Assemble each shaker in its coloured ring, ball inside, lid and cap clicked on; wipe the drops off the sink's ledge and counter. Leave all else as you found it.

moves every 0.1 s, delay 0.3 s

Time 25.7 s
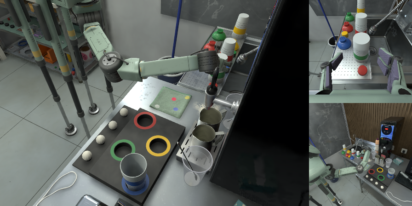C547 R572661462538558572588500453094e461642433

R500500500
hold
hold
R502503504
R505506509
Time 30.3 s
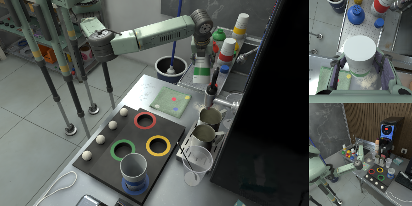C547 R555659463520595525596486477067e455617432

R473510485481494504500
R473511484480494504500e487486501
R473510484480494504500e489497498
R473510484480494504500e489497498
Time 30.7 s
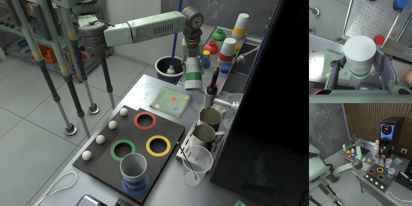C547 R544664456514599498598486489067e449609432

R474510485481494504500e489500497
R474509485481495504500e491503497
R474509485481495504500e492499499
R474510484480494504500
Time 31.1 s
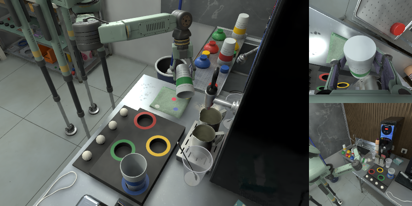C547 R532668449511595471599489502067e443605431

R475510485481494504500
R480513489485496503500
R487514493491498502500
R494510497496499501500
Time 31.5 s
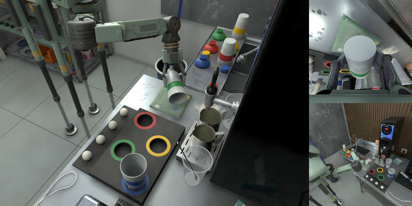C547 R522672442510584446599496512067e439604431

hold
hold
R500500500
hold
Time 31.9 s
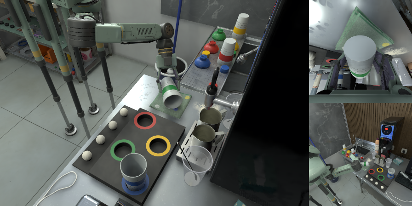C547 R517677440510577437599500516067e438603431

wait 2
R500503500
R500507500
R500512501
R501515501
R501513501
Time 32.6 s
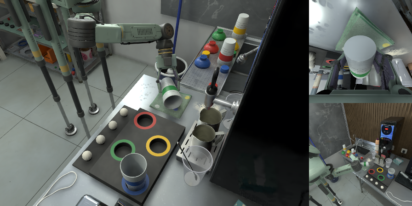C547 R517678440510577437599500516067e438603431

R500509501500500500525
hold
R500502500
hold
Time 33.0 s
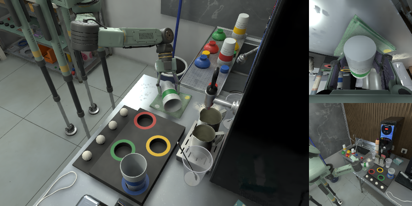C547 R517683440510577437599500516067e440606430

R500500500
hold
hold
hold
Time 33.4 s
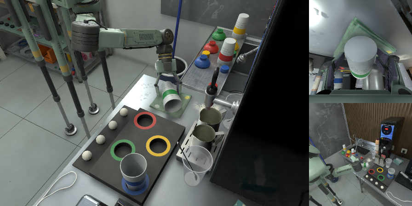C547 R517684440510577437599500516089e441606430

hold
hold
R500500499503500500500
R500499498506500501500
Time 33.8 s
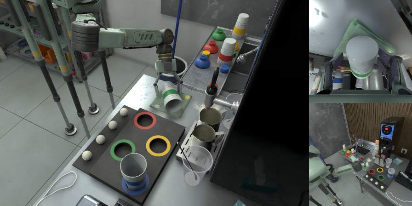C547 R517684440510577437599500516092e441606430

R500498495511500502500
R501498494515500503500
R501497493518500503500
R501497493520500502500
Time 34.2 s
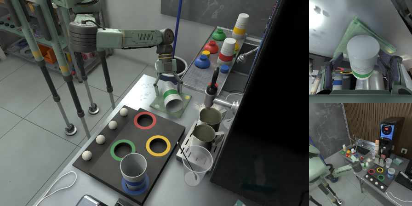C547 R517684439509581442599500516092e439606430

R501497493520500502500
R501497493519500503500
R501498494520500503500
R501499493520500503500
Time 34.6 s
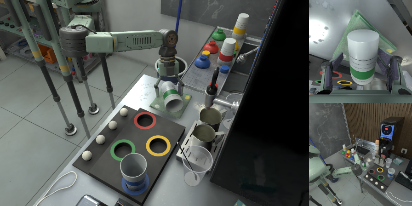C547 R518682437506594465599500516092e431610428

R501499493519500503500
R501499493519500503500
R501500494519500503500
R501501494519500503500
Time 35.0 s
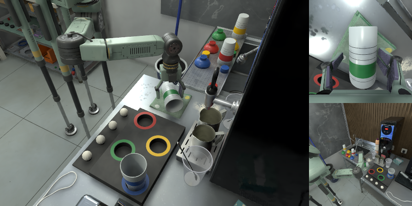C547 R518682434501600493599500516092e428616426

R501502493520500503500
R501502493519500503500
R501501494518500503500
R501501495517500502500
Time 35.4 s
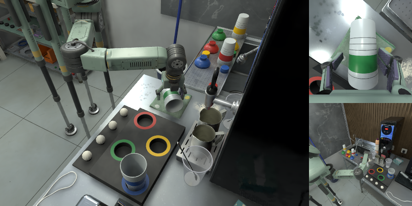C547 R518681431496598521599500516092e430624425

R501501495513500502500
R501501497508500501500
R500500499
hold
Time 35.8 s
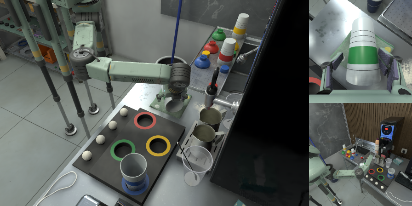C547 R519682428493589546599500516092e436631425

hold
hold
hold
hold
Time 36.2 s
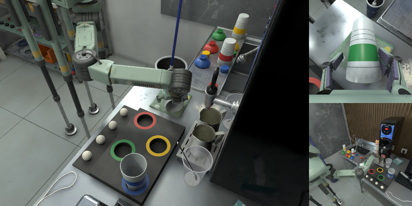C547 R519682428492586550599500516092e438633425

R502501500
R504502500
R504503500500499501500
R504503500
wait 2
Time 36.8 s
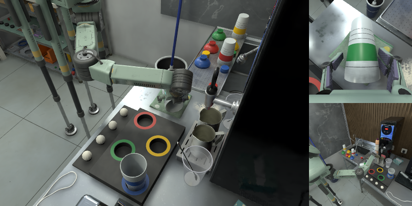C547 R520683428492586550599500516092e438633425

R500500501500500500460
R500500501500500500460
R500500500500500500460
R500500500500500500460
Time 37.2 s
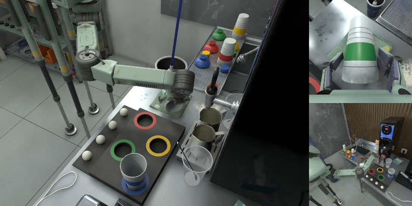C547 R521683428491586550599500517092e440633425

R500500500500500500460
R500500500500500500460
R500500500500500500490
R500500500500500500490
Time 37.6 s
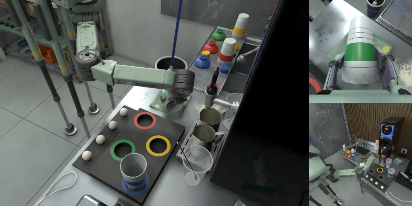C547 R521683428491586550599501517073e440633425

R500500500500500500490
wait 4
R499492499
R498482497498500499500
R492472490493500498500
R486469483489500498500e483465500
R481471475485500498500e476460502
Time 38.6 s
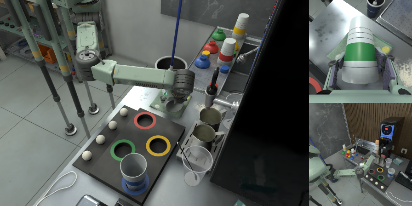C547 R520682428491586550599501517072e440633425

R478474472482500498500
R477476470480500497500
R477476470480500497500
R477478470480500497500
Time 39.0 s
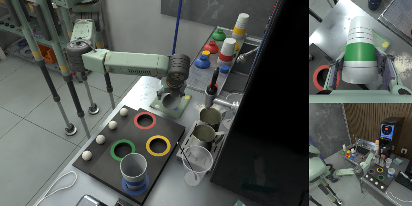C547 R516670421494593536599500517072e433621425

R477480470480500497500e469484506
R476482470480500497500
R477484470480500497500
R477487470480500497500
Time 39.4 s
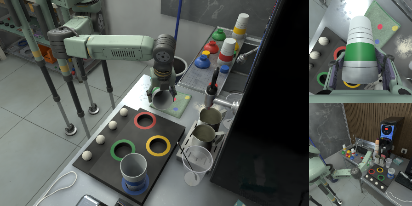C547 R506661409498600508599500517072e420610427

R477489470481500497500
R476491470480500497500e469500508
R477493470480500497500e469505507
R477496470480501497500e469503509
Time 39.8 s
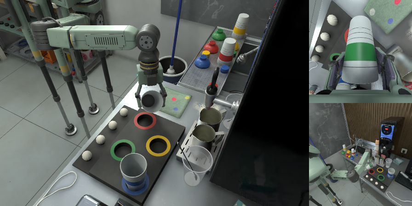C547 R496654396503598479599501517072e407604431

R477498471481501497500
R476500471480500497500
R477501471480500496500
R477502471480500496500
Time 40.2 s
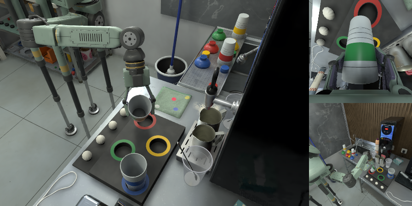C547 R487651383507588452599501516072e395604434

R477503472481500497500
R482508478485500498500
R488512485490500498500
R495508493495500499500
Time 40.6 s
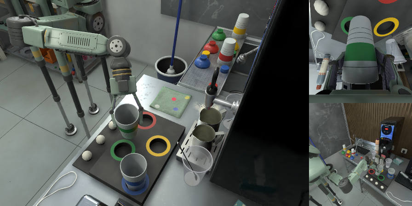C547 R477651371511570429599500516072e383606438

R498503498498500500500
hold
hold
hold
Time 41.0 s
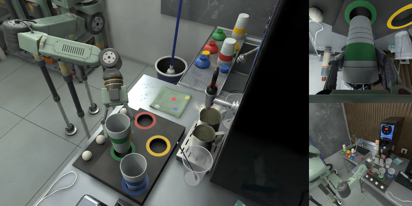C547 R472655364513557419599500516072e377611440

hold
R501503500
R501508499
R500515499501500500500
R500519499
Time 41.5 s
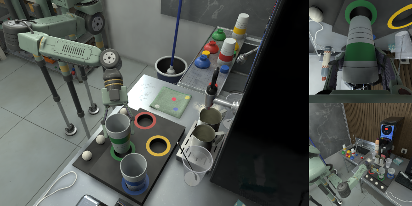C547 R472655364513557419599500516072e377611440

R500521500
R500520501
R500515501
R500509500
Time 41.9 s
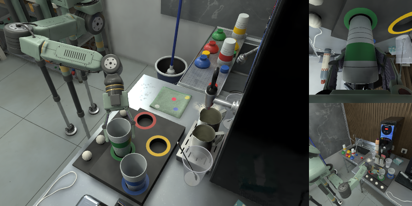C547 R472662364513558419599500516072e378613439

R500504500501500500500
hold
hold
R500502500500500500525
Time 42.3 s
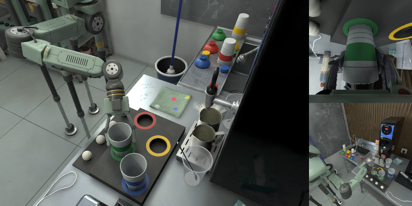C547 R472667364513557419599500516072e378617438

hold
hold
hold
hold
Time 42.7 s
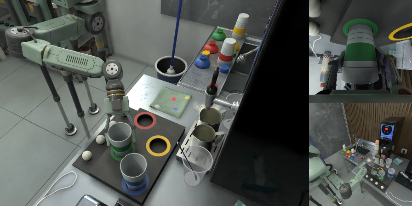C547 R472667364513558419599500516075e378617438

hold
hold
hold
R499493505e497499502
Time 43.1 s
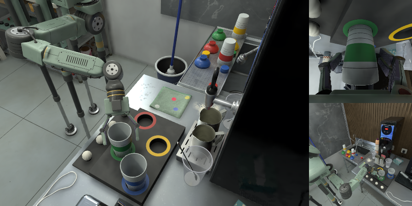C547 R472667364513558419599500516098e378617438

R499485512
R500475523501500499500
R502469532503501498496
R507471540505501497500
R513478544506502495500
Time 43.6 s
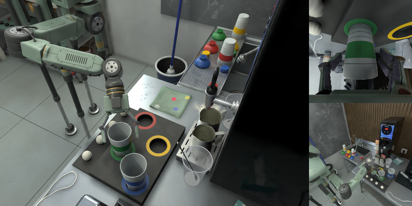C547 R472664366513558419599500516098e377616439

R521486548508502493500
R526494549510503491500e513499492
R530499552512503490500e518503488
R532502553513503489500e522505486
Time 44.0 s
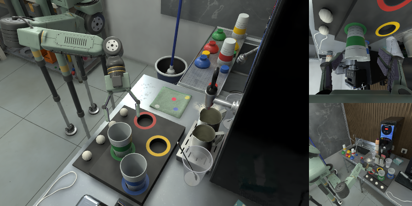C547 R474653382515562423599494514094e376608442

R533503553513503489500
R533503553513503489500
R534503554513503489500
R533503553513503489500
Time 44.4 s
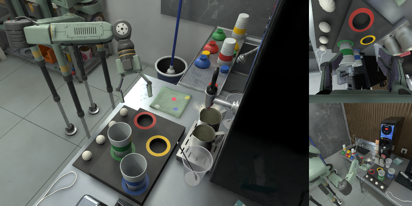C547 R486652403522570432597478508094e382608438

R533503553513503489500
R533503554513503489500
R532503553513503489500e538510488
R533503554513503489500
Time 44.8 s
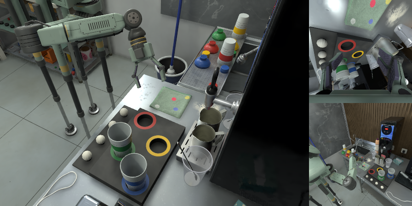C547 R499653425530577444593463499094e394610432

R533502552513503489500
R534502552513503490500
R534502550513503491500
R536503550513503491500
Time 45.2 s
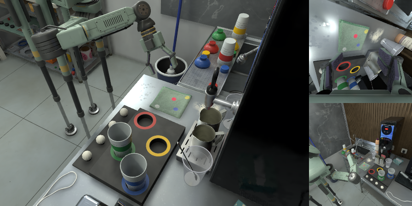C547 R512654448540581457585450486094e411612427

R538502550514503492500
R538502550514503493500
R539502549514503494500e550512507
R540502547514502494500
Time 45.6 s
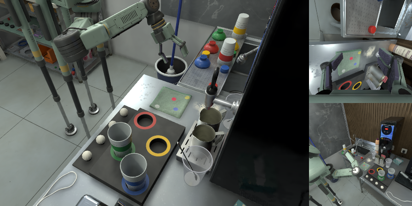C547 R527655470550582470577443472094e430614427

R541502547515503495500
R541501545515503495500
R541501544515503496500
R543502544515502497500
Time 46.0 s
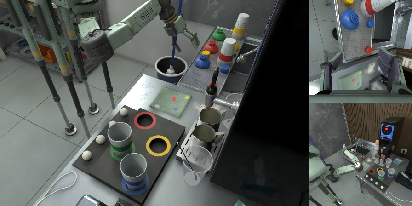C547 R543656490555582485571444456094e452617430

R543502544515502497500
R544502544516503497500
R543501543515503496500
R544501544515503496500
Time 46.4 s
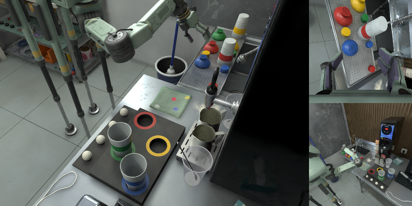C547 R560656510559581499566452442094e471622439

R543501543515503497500e532521530
R543501543515503497500
R544501543516502496500
R545501544516503496500
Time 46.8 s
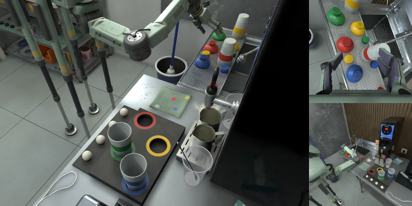C547 R578657529561578515561464430094e486628450

R544502542515503496500
R544501542515503496500
R544500542515503496500
R542502541515503496500
